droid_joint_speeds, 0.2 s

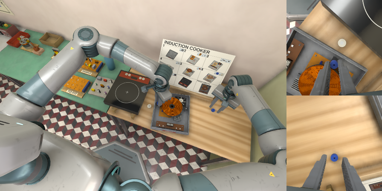R joints 88 61 -97 89 -91 81 -130, 619 -473 39, 0 0 -100, 37 93 0, 38. L joints 98 -5 -104 90 98 -75 55, 512 -160 73, 0 0 -100, 61 80 0, 19. Torso joints 530. Base. Camera 146 -251 828, 43 22 -87, 40 -92 -3

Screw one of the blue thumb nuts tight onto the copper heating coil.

[0.00, 0.00, 0.00, 0.00, 0.00, 0.00, 0.00, 0.70, -0.03, 0.00, -0.02, 0.00, -0.03, 0.02, 0.00, 0.93, 0.000, 0.000, 0.000, 0.00]
